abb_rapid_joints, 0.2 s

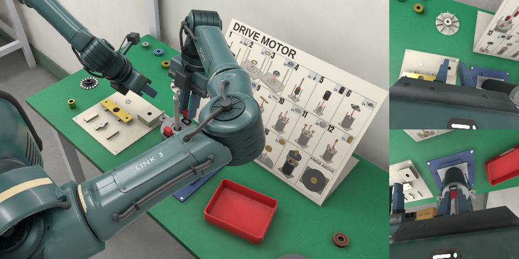R joints 103 19 -101 78 -66 93 -125, 477 -73 969, -22 0 -98, 3 -100 -1, 17. L joints 112 29 -123 117 -121 62 100, 495 101 915, 58 -1 -82, 0 -100 2, 26. Torso joints 348. Base. Camera 39 -546 1587, 48 49 -73, 72 -70 0
T_ROB_R: MoveAbsJ [103.2,19.2,-101.3,77.7,-65.7,93.0,-125.1], vmax, fine, tool0;
T_ROB_R: g_MoveTo 16.8;
T_ROB_L: MoveAbsJ [112.3,29.1,-122.5,117.4,-120.8,62.1,99.8], vmax, fine, tool0;
T_ROB_L: g_MoveTo 25.8;
Set_torso [348.2];
Set_base [0.0,0.0,0.0];

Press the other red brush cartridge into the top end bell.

T_ROB_R: MoveAbsJ [103.2,19.3,-101.3,77.7,-65.7,93.0,-125.1], vmax, fine, tool0;
T_ROB_R: g_MoveTo 0.5;
Set_base [0.1,0.0,0.0];
